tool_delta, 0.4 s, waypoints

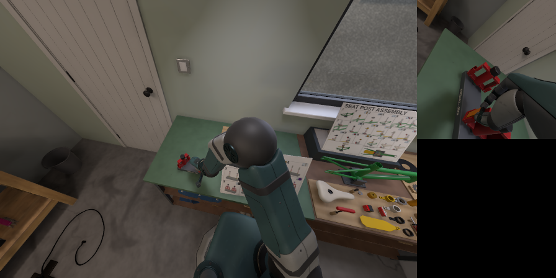R -61 752 372, 9 98 17, -71 -5 70, 2, tips 17 35 124, 16 59 126, 6 45 63. Base. Head 25 52. Camera 858, 0 79 62, 100 0 0

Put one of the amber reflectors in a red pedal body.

R500500500500500500510t500492500i500508500m500500502 B500500500
